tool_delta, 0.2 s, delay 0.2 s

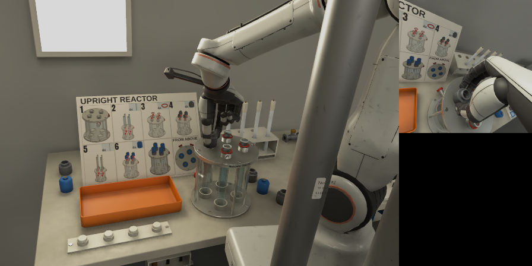R 62 416 880, 0 100 0, 30 0 95, 37, tips 21 37 176, 34 96 178, 9 95 178, -14 57 93, -31 55 85. Base. Camera 642, 3 42 91, 100 -7 0

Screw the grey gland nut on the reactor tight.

R501500500500500560482t502525493i499485496m499488495r500500496l501501496 B500500500
